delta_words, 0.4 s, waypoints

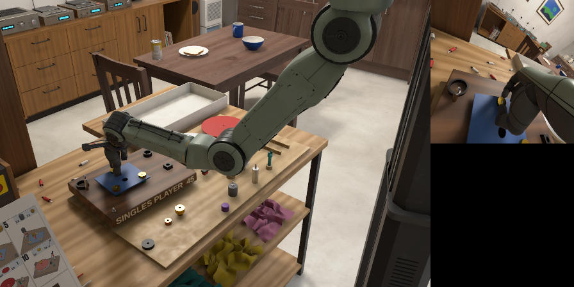R -333 790 1134, -1 100 0, -33 0 94, 8, tips 19 37 128, 24 75 131, 8 53 81, -14 50 72. Base. Camera 869, 0 52 86, 100 0 0

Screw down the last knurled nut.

R down 3 near 1 cw 19 close 8t506512494i501487494m500501498r500500498 B500500500
